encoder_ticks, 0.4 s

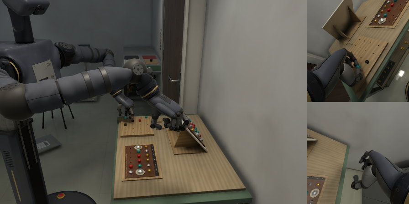R joints 92 37 -83 75 -114 70 -140, 701 -220 254, 0 0 -100, 100 0 0, 28, tips 16 17 107, 16 77 108, 6 43 74, -10 40 66, -21 39 59. L joints 61 70 -93 136 24 -62 74, 405 224 48, 0 0 -100, -99 16 0, 2, tips 18 -34 106, 18 -58 108, 6 -44 64, -10 -41 57, -22 -41 52. Torso joints 737. Base. Camera 782 -856 625, -19 90 -39, 98 21 1
3098,2472,1109,2907,754,2847,459,28,16,17,107,16,77,108,6,43,74,-10,40,66,-21,39,59,2738,2850,995,3598,2325,1346,2887,2,18,-34,106,18,-58,108,6,-44,64,-10,-41,57,-22,-41,52,737,0,0,2048

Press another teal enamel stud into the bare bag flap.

3098,2472,1109,2907,755,2847,459,28,16,17,106,16,77,108,6,43,74,-10,40,66,-21,39,58,2749,2619,1024,3516,2341,1201,2934,0,18,-42,102,20,-49,103,6,-45,63,-10,-42,56,-22,-42,51,737,0,0,2048
